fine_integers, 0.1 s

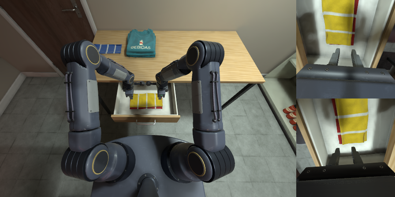R 498 -87 827, 3 0 -100, 100 -2 3, 34. L 501 121 827, 3 0 -100, -100 2 -3, 33. Base. Head 0 60. Camera 40 0 1592, 49 0 -87, 0 -100 0
49844,-8723,82695,22246,21889,298,3351,50109,12128,82660,-21889,22263,-370,3348,0,0,0,-17,10520

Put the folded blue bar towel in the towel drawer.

52025,-8884,85338,22179,21853,417,3351,52189,11928,85345,-21958,22133,-430,3349,-11,6,0,-4,10520
